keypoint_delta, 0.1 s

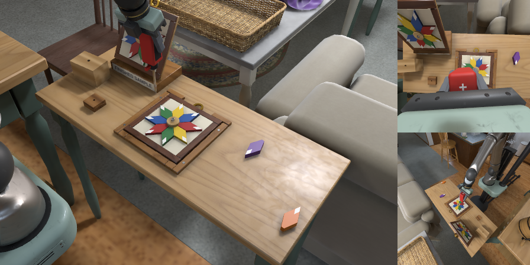R -120 543 839, 18 94 30, 85 0 -53, 42. Base. Camera 809, 0 72 69, 100 0 0

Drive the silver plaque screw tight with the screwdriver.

R532515473509501494491501505
